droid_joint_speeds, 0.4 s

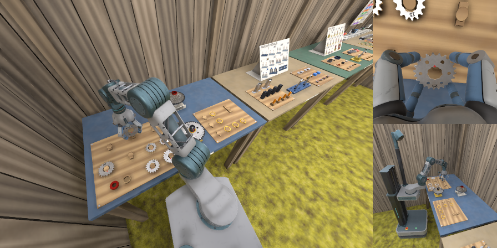R joints -20 -17 29 88 0 62 -26, 560 317 67, 1 0 -100, 46 89 0, 91, tips 0 -55 157, 55 0 157, 0 54 157, -55 0 157. Torso joints 551. Base. Camera 14 141 673, 62 -19 -76, -30 -95 0

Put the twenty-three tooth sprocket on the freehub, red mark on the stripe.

[0.22, -0.05, -0.61, 0.50, 0.00, 0.11, -0.12, 0.53, 0.000, 0.000, 0.000, 0.000, 0.000, 0.000, 0.000, 0.000, 0.000, 0.000, 0.000, 0.000, 0.000, 0.000, 0.000, 0.000]
